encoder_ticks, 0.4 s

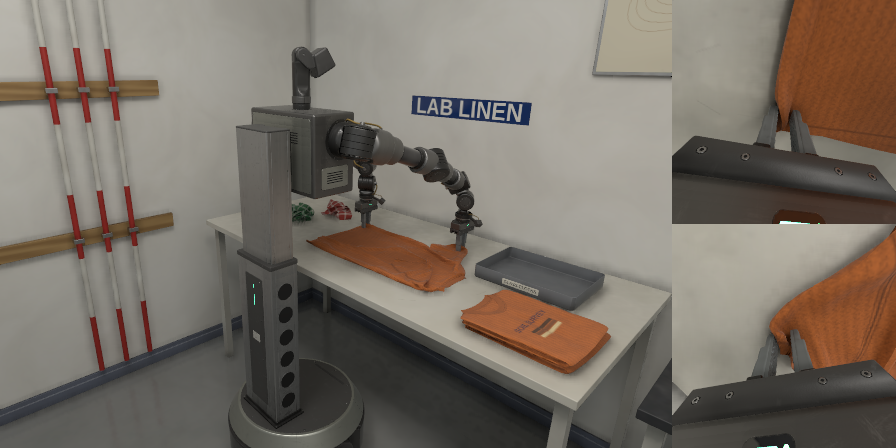R joints 75 8 -129 26 -55 28 33, 659 -294 15, 0 0 -100, -100 1 0, 19. L joints 81 13 -122 70 -55 2 -120, 567 175 16, 0 0 -100, -100 0 0, 18. Torso joints 825. Base. Camera -957 -1284 736, 64 70 -32, 74 -67 1
2906,2141,575,2349,1426,2364,2421,19,2965,2196,663,2841,1422,2074,682,18,825,0,0,2048

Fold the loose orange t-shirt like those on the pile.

2915,2168,616,2407,1415,2313,2423,7,2965,2202,665,2860,1421,2062,691,7,825,0,0,2048
